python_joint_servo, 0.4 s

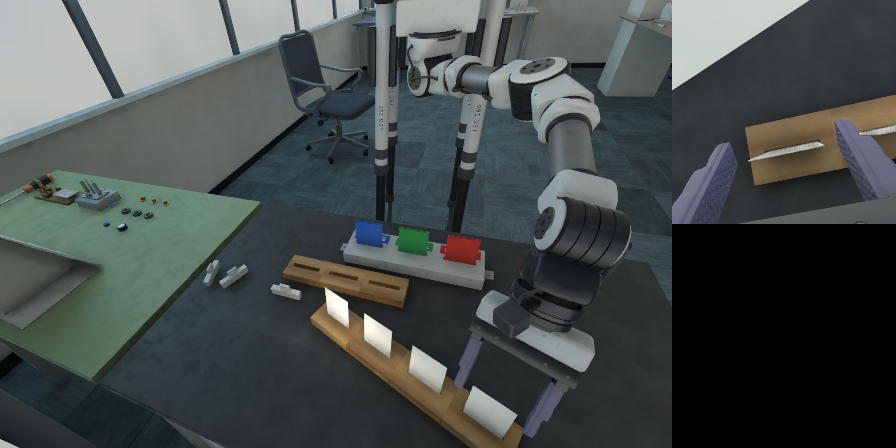R joints -38 98 109 50 60 53 23, 1001 126 98, 45 -23 -86, -45 -89 0, 73. Torso joints 612. Base. Camera 1205 16 523, -74 -27 -62, -27 96 -9
arm.servo_j([-0.671, 1.715, 1.900, 0.868, 1.044, 0.919, 0.396])
arm.gripper.move(0.073)
torso.move(0.612)
base.move(0.000, 0.000, 0.000)

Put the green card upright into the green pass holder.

arm.servo_j([-0.672, 1.716, 1.900, 0.870, 1.044, 0.918, 0.396])
arm.gripper.move(0.052)
